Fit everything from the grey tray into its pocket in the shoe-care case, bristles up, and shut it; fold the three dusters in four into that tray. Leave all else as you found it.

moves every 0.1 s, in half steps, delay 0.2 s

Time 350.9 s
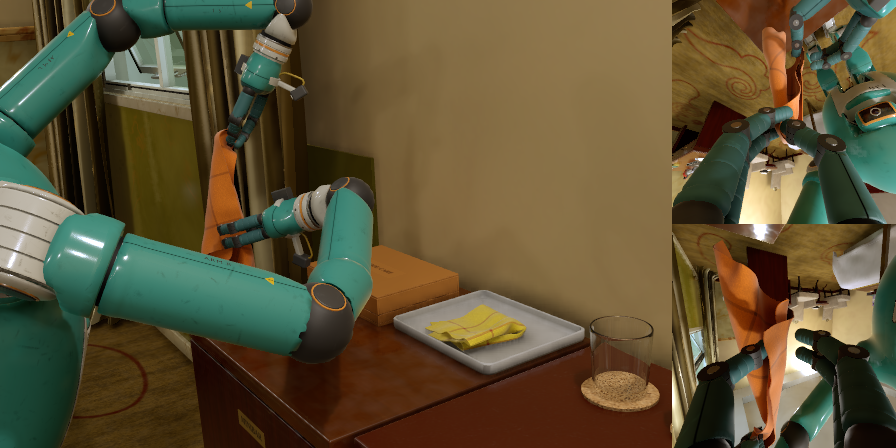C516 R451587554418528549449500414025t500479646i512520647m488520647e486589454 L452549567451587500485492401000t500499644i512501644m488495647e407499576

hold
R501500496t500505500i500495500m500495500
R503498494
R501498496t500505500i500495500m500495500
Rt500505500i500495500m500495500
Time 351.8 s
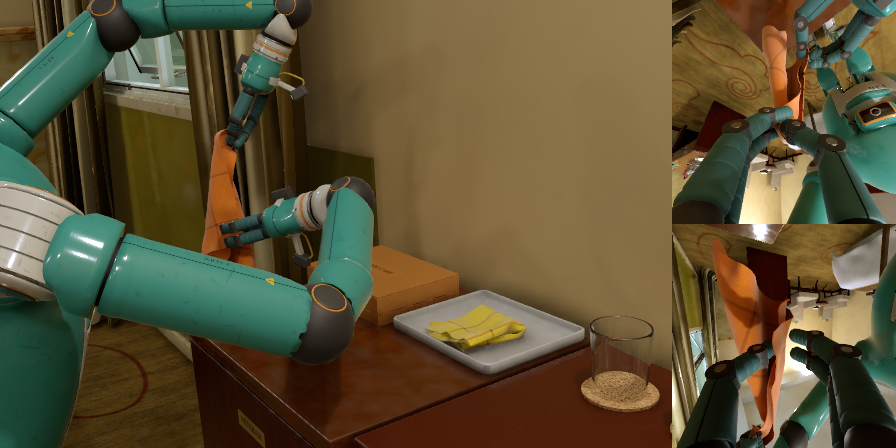C516 R452587553418528549449500414010t500486646i512513647m488513647e486589453 L452549567451587500485492401000t500499644i512501644m488495647e407499576

Rt500505500i500494500m500495500
Rt500505500i500494500m500495500
Rt500506499i500493499m500494499
Rt500502499m500493499
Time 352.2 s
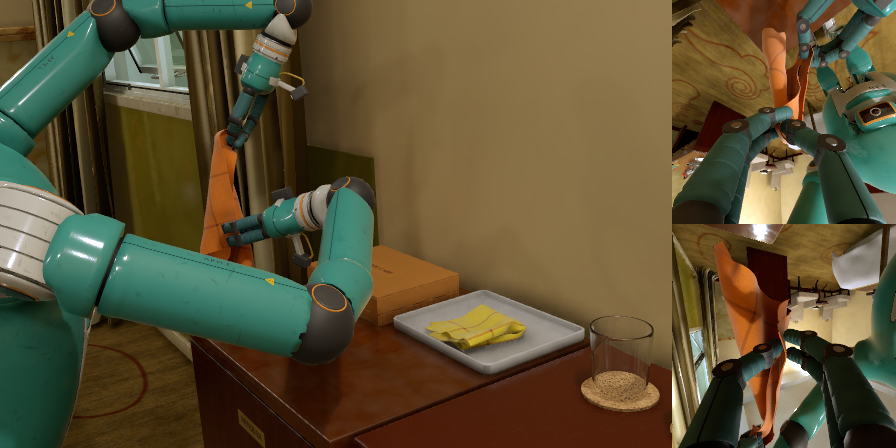C516 R452587553418528549449500414000t500491646i512508647m488509647e486589453 L452549567451587500485492401000t500499644i512501644m488495647e407499576

Rt500504498i500495498m500496498
Rt500516492i500487493m500488494
Rt500527485i500479488m500480489
Rt500534478i500473484m500473485
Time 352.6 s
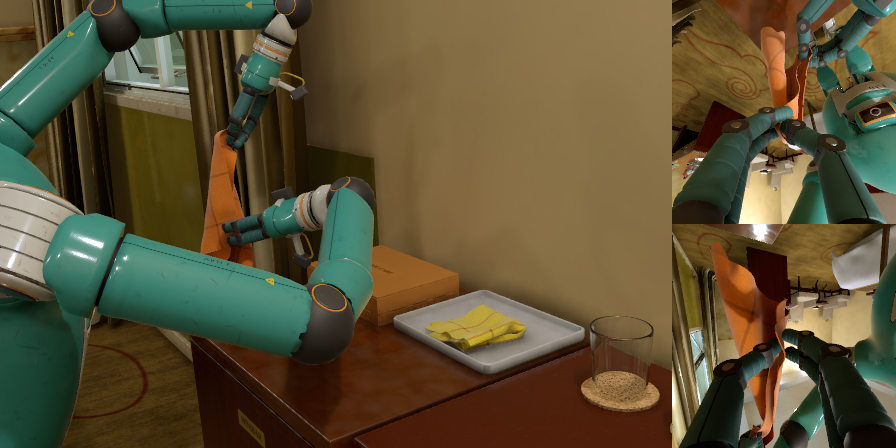C516 R452587553418528549449500414000t500490647i512506648m488507648e486589453 L452549567451587500485492401000t500499644i512501644m488495647e407499576

hold
hold
hold
R503500497
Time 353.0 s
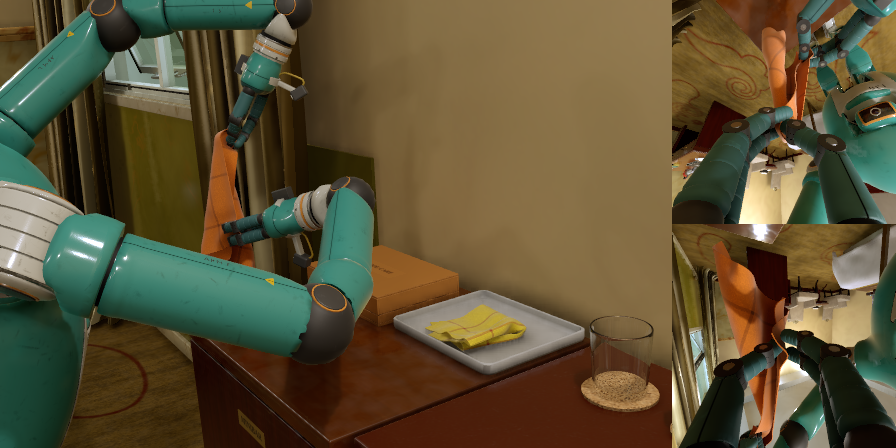C516 R452587553418528549449500414000t500491646i512504647m488507648e486589453 L452549567451587500485492401000t500499644i512501644m488495647e407499576

R507498496
R513494493
R516492490
R517492489e507488490
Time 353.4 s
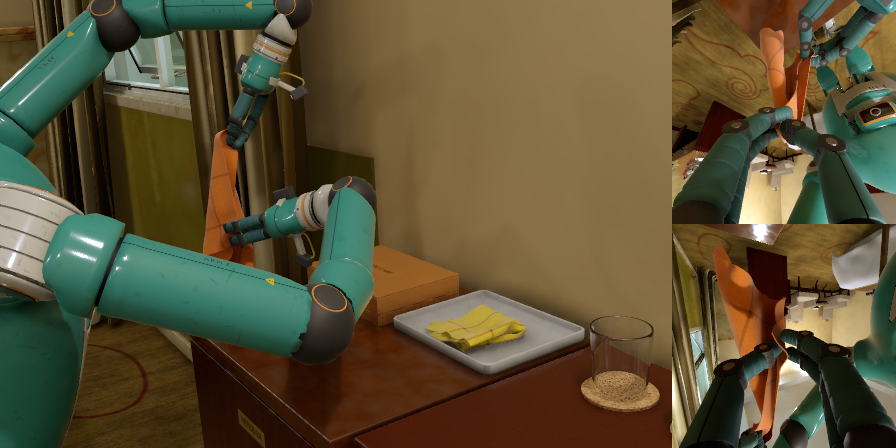C516 R452586553418528549449500414000t500491646i512504647m488507648e486588453 L452549567451587500485492401000t500499644i512501644m488495647e407499576

R517492489
R517490489
R517492489
R514494492
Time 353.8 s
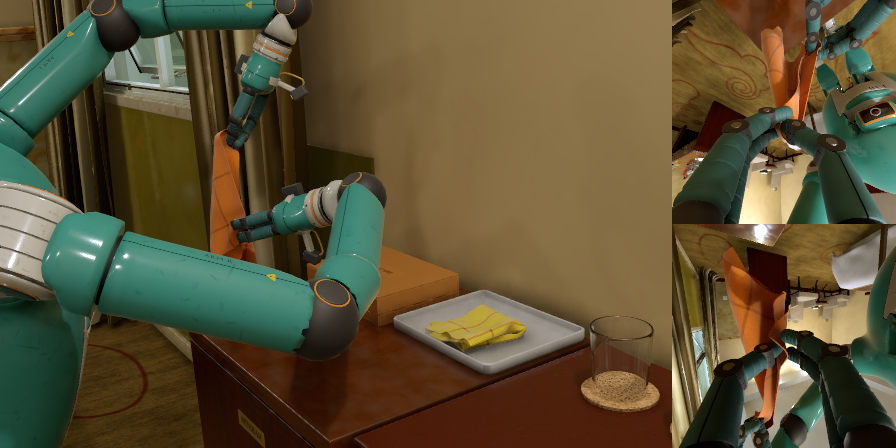C516 R456585550418528549449500414000t500491646i512504647m488507648e487586451 L452549567452587500485492401000t500499644i512501644m488495647e407499576

R509496494
hold
hold
hold
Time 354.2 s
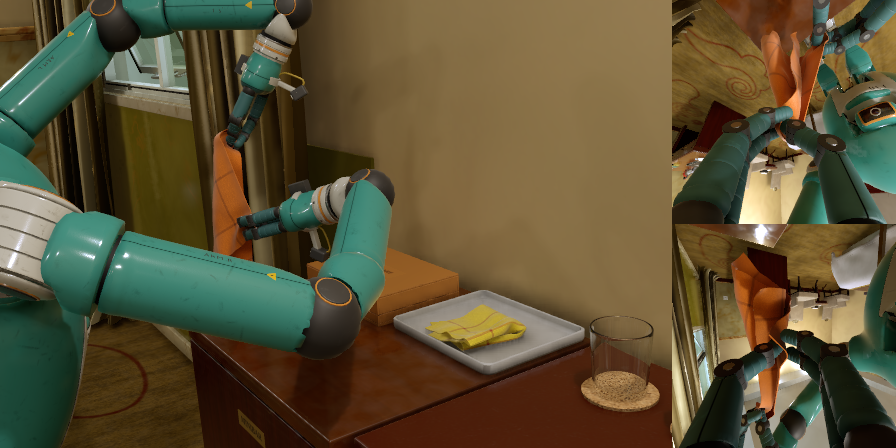C516 R459583549418528549449500414000t500491646i512504647m488507648e488586450 L452549567451587500485492401000t500499644i512501644m488495647e407499576

hold
hold
hold
hold
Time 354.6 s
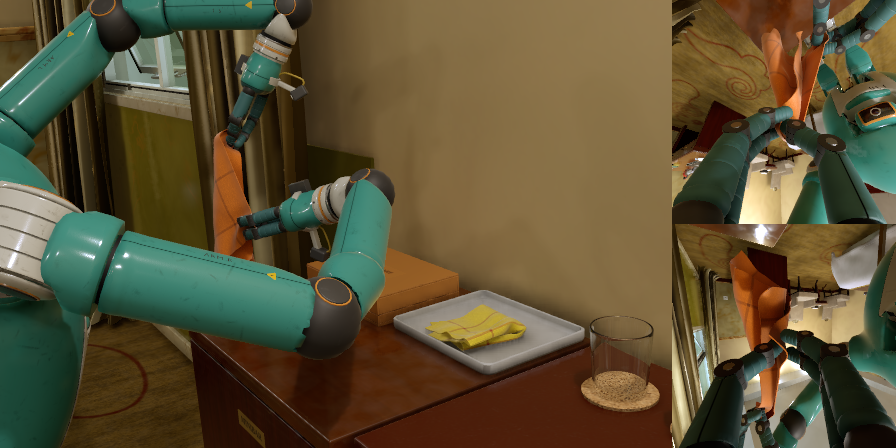C516 R459583549418528549449500414000t500491646i512504647m488507648e488586450 L452549567451587500485492401000t500499644i512501644m488495647e407499576

hold
hold
hold
hold
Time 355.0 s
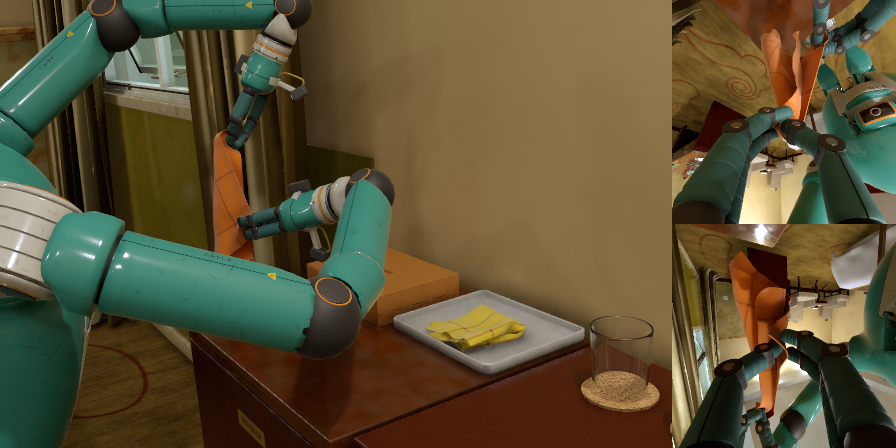C516 R459583549418528549449500414000t500491646i512504647m488507648e488586450 L452549567451587500485492401000t500499644i512501644m488495647e407499576

hold
hold
hold
hold
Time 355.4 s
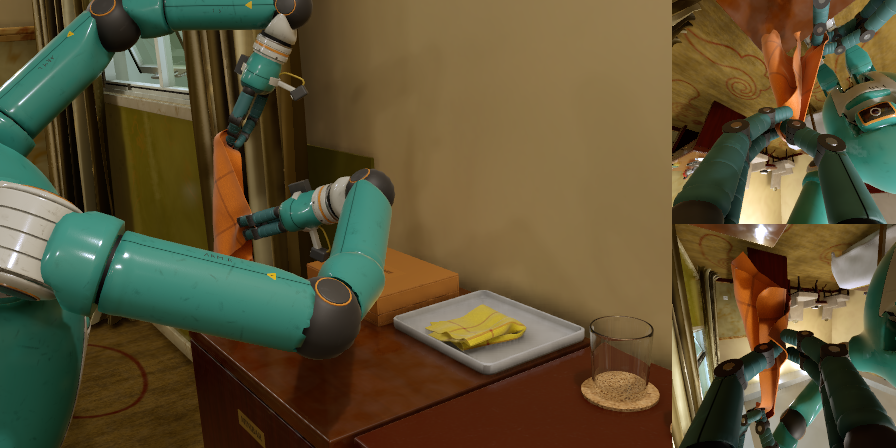C516 R459583549418528549449500414000t500491646i512504647m488507648e488586450 L452549567451587500485492401000t500499644i512501644m488495647e407499576

hold
hold
hold
hold
hold
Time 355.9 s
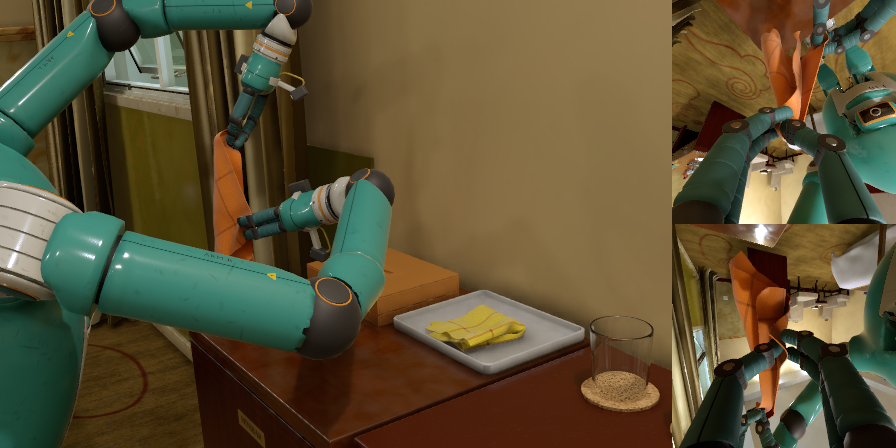C516 R459583549418528549449500414000t500491646i512504647m488507648e488586450 L452549567451587500485492401000t500499644i512501644m488495647e407499576

hold
hold
hold
hold
hold
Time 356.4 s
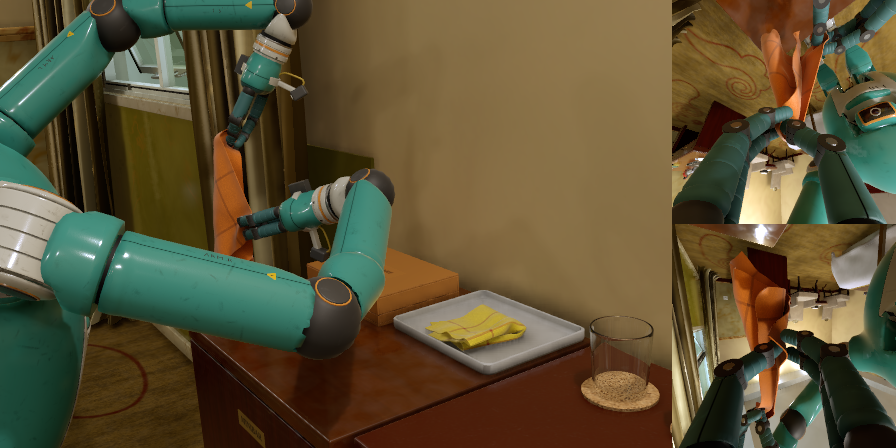C516 R459583549418528549449500414000t500491646i512504647m488507648e488586450 L452549567451587500485492401000t500499644i512501644m488495647e407499576

hold
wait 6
Rm500478487
R500498500499502499500 L500500500500496500500
L499500501500492500500
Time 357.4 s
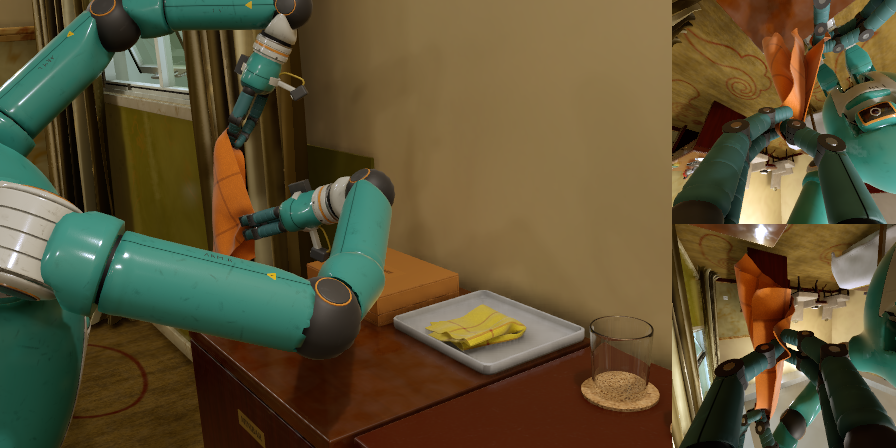C516 R459583549418528549449500414000t500493646i512505647m488503646e488586450 L452549567451587500485492401000t500499644i512501644m488495647e407499576

R499496499496504496500 L496500504500484497500
R500496497494506491500 L493500507501476496500
R499494496493506490500 L493500510501470496500
R497494497493508490500 L493500510501468496500
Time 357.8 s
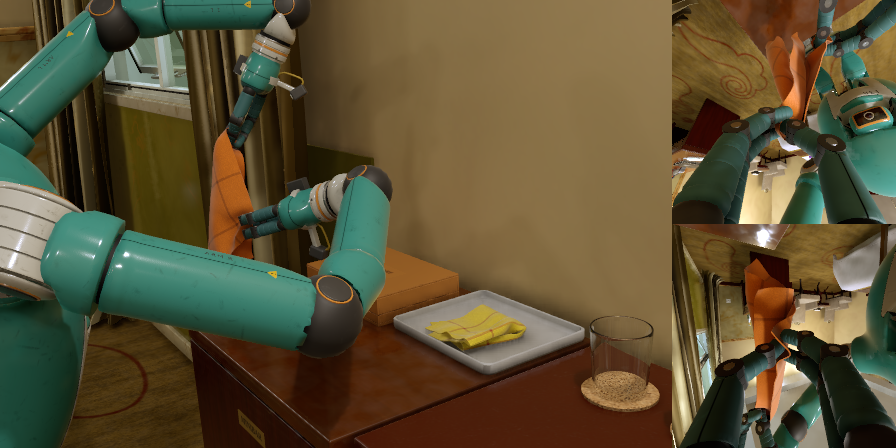C516 R459583549420531551446500416000t500493646i512505647m488503646e488585450 L452549567453588496494492400000t500499644i512501644m488495647e406499577

R497494497492508489500 L493500510501466496500
R497494497492506489500 L491500508502466493500e471486516
R497494497492506489500 L491500508502466493500
R497494497492508491500 L491498508501466496500
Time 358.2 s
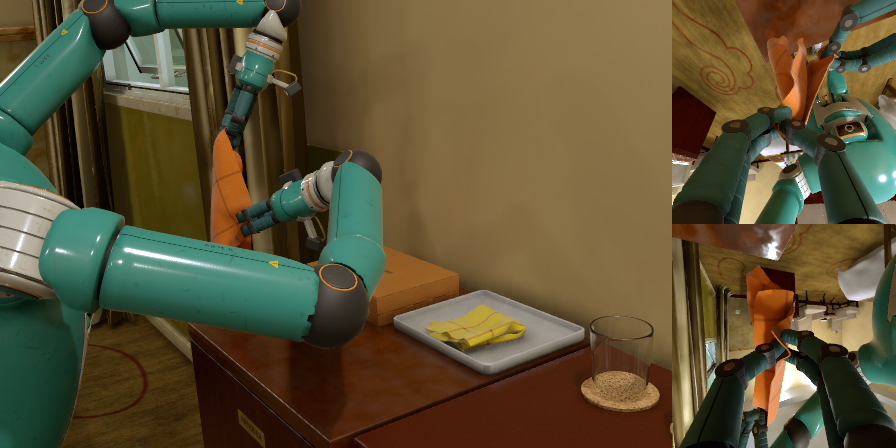C516 R458582548425540553442500419000t500493646i512505647m488503646e490581447 L450549569458589486518493402000t500499644i512500644m488496647e401498581

R497494497492508491500 L491500508501466496500
R500494497493508490500 L493500510503466494500e468502531
R497494497492506489500 L491500508501466496500e468504531
R497494497492506489500 L490502510501466496500e468506531
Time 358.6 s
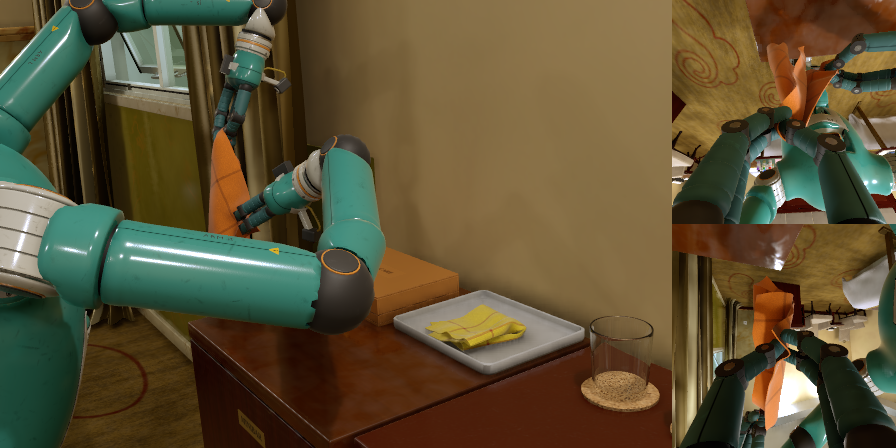C516 R458581547432549554438499422000t500493646i512505647m488502646e492576445 L449549570466591478541493409000t500499644i512500644m488496647e395496585

R497492497490508490500e509466497 L490502510503466494500e467506529
R497488497490508490500e507462499 L488504511503466497500e467504526
R499488499489506488500 L487506510504466499500e467504523
R496490499489506488500 L486508511504466499500e467508526
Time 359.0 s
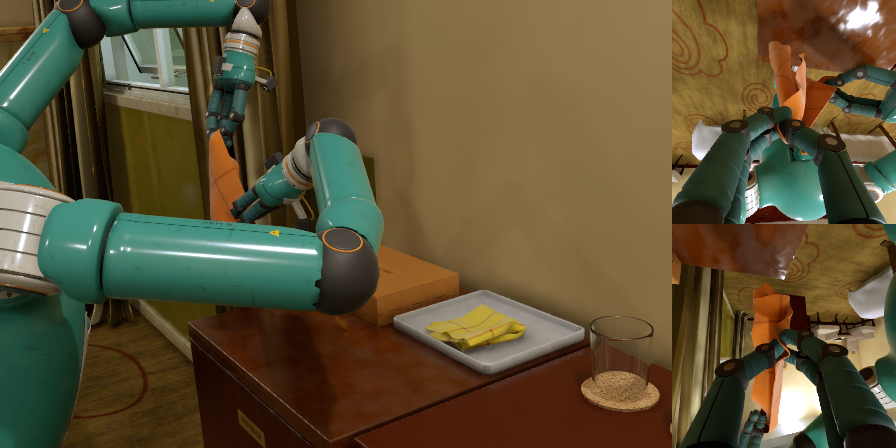C516 R458580547438556554434499425000t500493646i512505647m488502646e494570444 L447550572474593472560493420000t500499644i512500644m488496647e388497591

R496490499489508488500 L486508514504466499500e466508525
R497486500489508488500 L486506511504466499500e466506522
R497488500487508490500 L486506511506466500500e467510523
R497488500487508490500 L486508511506468500500e467514523
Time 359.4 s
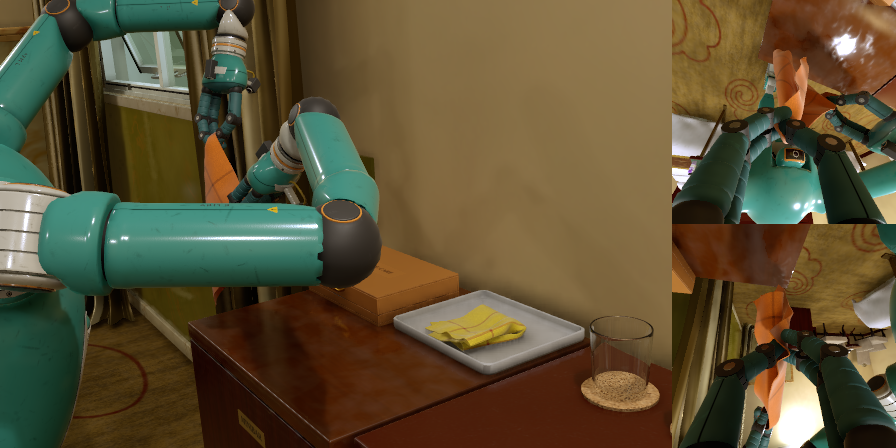C516 R457577547446565553430499429000t500493646i512505647m488502646e495563445 L444551574482594469578495437000t500499644i512500644m488496647e380498597

R496488499489506488500 L487508512504468499500e466514522
R496490499489506488500 L486508511504466499500e466512519
R497486500490508490500 L486506511504466499500e464510518
R496488499489508491500 L486506511506466500500e467514518
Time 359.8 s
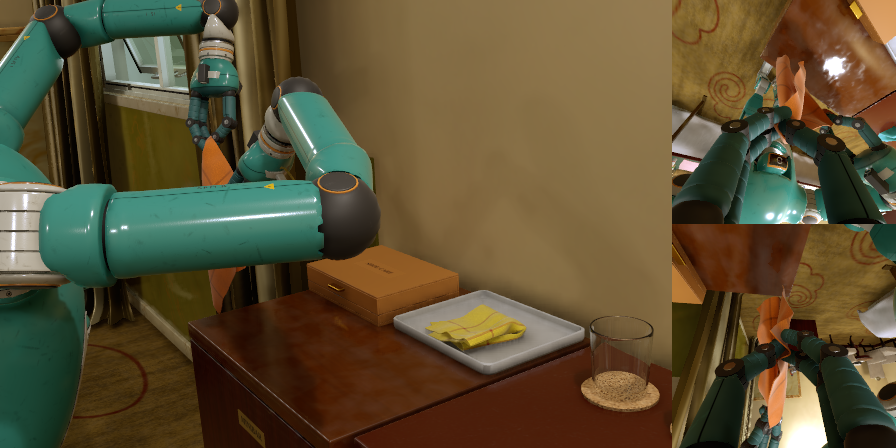C516 R457575546455575549426499433000t500493646i512505647m488501646e495556448 L441553577491595470592496461000t500499644i512500644m488496647e373501602

R496488499487506490500 L486508511506466500500
R497486500486506488500 L486510511506466500500e471512514
R496484501487506490500 L486510508504466501500e474514514
R496486501487506490500 L486514508506466503500
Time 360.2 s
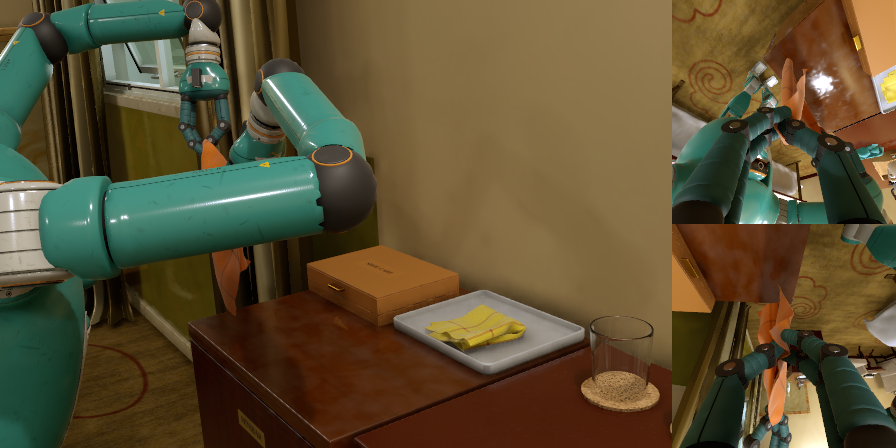C516 R456572546464582544422500437000t500494645i512505647m488501646e495549451 L438555579499596472599497485000t500498644i512500644m488496647e366504605

R497486500486506491500 L489516508506468503500
R497484500486506491500 L489514508504468501500e480510508
R497484500487506490500 L486514508506466503500e480516511
R496484501486506488500 L486514508506466503500
